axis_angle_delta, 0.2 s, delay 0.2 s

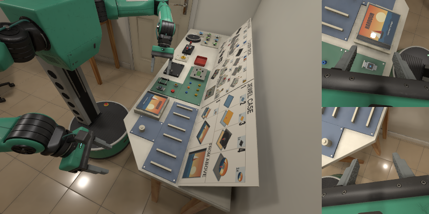R 570 -447 960, 51 26 -82, 45 -89 0, 70. L 562 52 978, 9 -58 -81, -99 -15 0, 75. Base. Camera 782 -559 1426, -21 63 -75, 93 36 5

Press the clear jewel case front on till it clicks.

right position: 0.0 0.0 -0.1
left position: 0.0 0.8 0.4; rotation: 0.48 0.82 -0.31 0.3
base: 0.0 0.0 0.0
